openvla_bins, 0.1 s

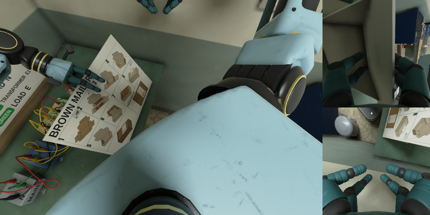R -5 -332 423, 0 38 93, -100 -4 1, 33, tips 19 -24 109, 19 24 109, -19 17 131, -19 -17 131. L -237 -78 442, 73 35 58, 63 -1 -78, 52, tips 18 34 131, 19 -34 131, -19 -34 131, -19 35 131. Base. Head -40 68. Camera 595, 0 -38 -93

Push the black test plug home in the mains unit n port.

128 128 128 128 128 128 74 128 128 128 128 128 128 128 128 128 128 128 128 124 125 123 126 128 128 117 128 128 128 128 128 128 128 128 128 128 128 128 128 128 128 128 128
